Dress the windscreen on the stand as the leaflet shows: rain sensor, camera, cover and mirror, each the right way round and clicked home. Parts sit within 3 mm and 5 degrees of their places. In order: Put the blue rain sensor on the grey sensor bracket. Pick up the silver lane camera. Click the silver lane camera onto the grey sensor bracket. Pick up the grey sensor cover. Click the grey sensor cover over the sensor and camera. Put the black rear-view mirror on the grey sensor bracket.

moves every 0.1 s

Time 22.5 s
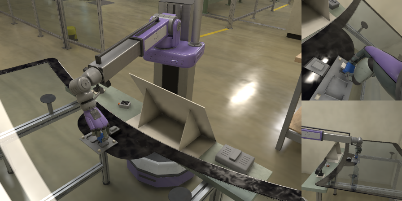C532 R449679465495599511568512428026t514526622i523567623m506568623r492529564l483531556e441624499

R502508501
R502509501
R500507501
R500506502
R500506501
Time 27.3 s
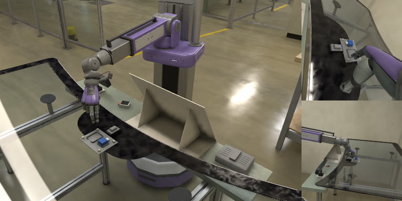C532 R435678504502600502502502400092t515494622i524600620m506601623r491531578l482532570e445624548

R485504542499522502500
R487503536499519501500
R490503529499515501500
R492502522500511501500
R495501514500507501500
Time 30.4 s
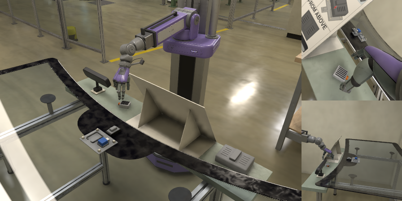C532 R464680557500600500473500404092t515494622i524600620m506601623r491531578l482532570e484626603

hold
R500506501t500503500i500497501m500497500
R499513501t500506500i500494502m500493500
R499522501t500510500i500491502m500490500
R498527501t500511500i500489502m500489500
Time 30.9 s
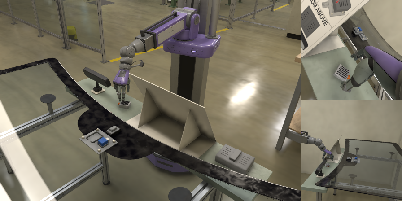C532 R464683557500600500473500404084t515497622i524596621m506596623r491531578l482532570e484630603

R499527502t500511500i500489501m500489500
R499522501t500510500i500490501m500489500
R500516501t500508500i500490500m500488500
R500512501t500507500i500490500m500488500
R500508501t500506500i500491500m500488500
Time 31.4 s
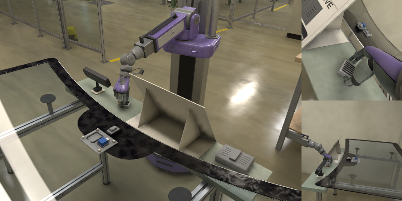C532 R464695557500600500473500404049t515513622i524578623m506577623r491531578l482532570e483639603

R500505501t500506500i500495500m500495500
Rt500507500i500494500m501500500
R500501501t500502499i500496499m500496498
Rt501512497i499491499m500489497r500499497l501500498
R500500500t502523493i498486497m499483495r500499496l502499496
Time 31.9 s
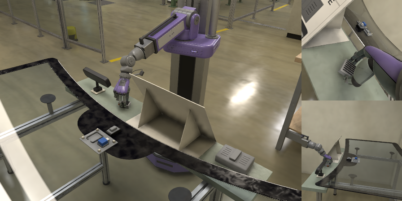C532 R463697557500600500473500404040t515517622i524571623m506571623r492531577l482532569e483640603

Rt503527492i498486497m499484495r500499496
Rt503531491i498483497m499482495r500499496l502499496
Rr500499496l501499496
Rr500499496
Rr500499496l501499496
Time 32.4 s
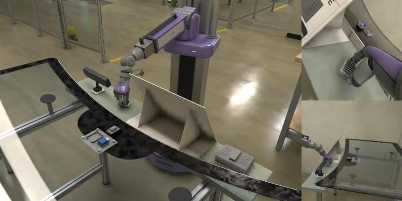C532 R463697557500600500473500404038t515516622i523570623m506569623r492529572l483530563e483640603

R500497501500499500500r500499496l501500496
R500492500
R498488497500497500500t502530491i499485497m500484494r500499496
R497489493500493500500t502529492i499486497m500485494r500500496l500501498
R495489488500488500500
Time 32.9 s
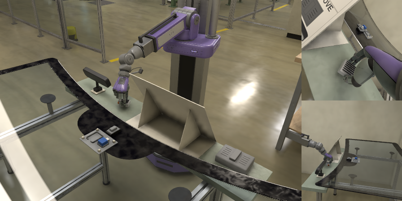C532 R463693555500600500480500402038t515516622i524569623m506569624r492528567l483531558e482638602

R493489484500484500500t502527492i498487497r500500497
R492487480500481500500m499486495r500500497
R491484477500478500500t502526493
R490481475500474500500t502530491m499485494
R489479473499473499500t502532491i499486497m500484494r500501498
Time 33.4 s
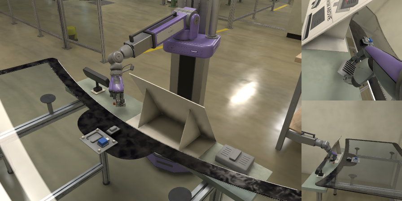C532 R459686544499600500517501401038t515516622i523570623m505569623r492528565l483531557e469632591

R489480473499473499500t502532490i499485497
R488480472499472500500
R489483473500473500500
R489484474500475500500t502530491
R491487477500478499500t502529492i498486497
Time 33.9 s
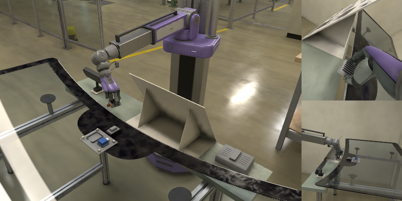C532 R453678530500600500558500419038t515516622i524569623m507569624r492529564l483531557e452626571

R492489481500481499500t502527492i498487497m499485494
R493491485500485500500t502526493i498488497m499486495
R495493489500489500500
R497495493500493500500
Rt503531491i499486497m499484494
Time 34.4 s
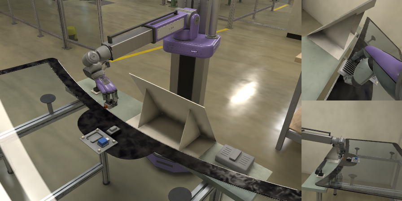C532 R451675524500600500574500432038t515516622i524569623m506569623r492529564l483531557e444623559

Rt503532490
Ri498485497m500484493
hold
hold
B506501500
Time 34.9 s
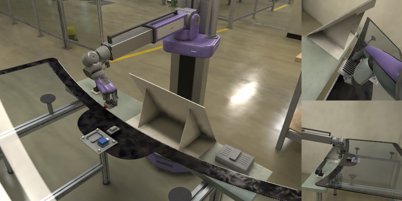C532 R450674524500600500574500433038t515516622i524570623m507570623r492529564l483531557e444623559

Rt502530491 B517503500
B530506500
B540508500
B549510500
B554511500
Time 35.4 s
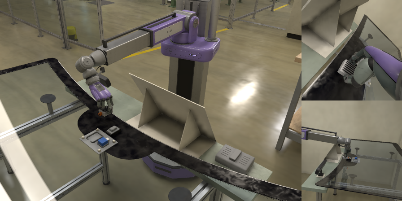C532 R446674505500600500574500433038t515516622i524570623m507569623r492529564l483531557e440623543

B557511500
B556510500
B552510500
B545509500
B535507500
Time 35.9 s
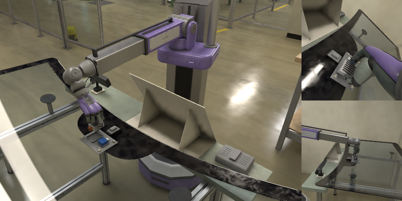C532 R440675479500600500574500433038t515516622i524570623m507569623r492529564l483531557e434623516

B524504500
B511502500
hold
hold
hold
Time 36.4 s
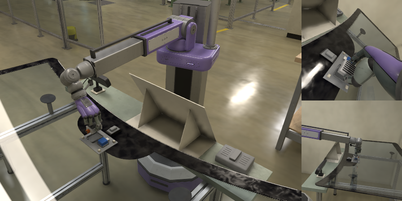C532 R439674476500600500574500433038t515516622i524570623m507569623r492529564l483531557e432622511

hold
R500503500
R500507500
R499510499500501500500
R499510499
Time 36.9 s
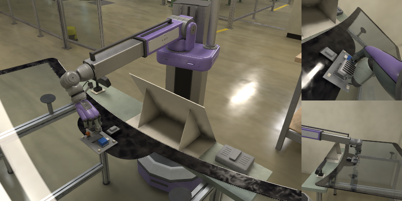C532 R439678475500600500573500432038t515516622i524570623m507569623r492529564l483531557e432625510

R499511500
R500512500499500500500
R500510500
R500508501
R500506501
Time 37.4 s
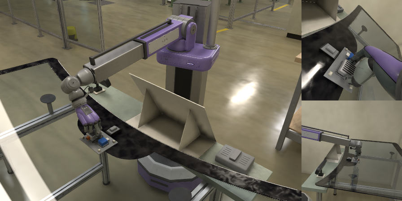C532 R438683474500600499573499432038t515516622i524570623m507569623r492529564l483531557e432630510

R500505501
hold
R500502500
hold
hold
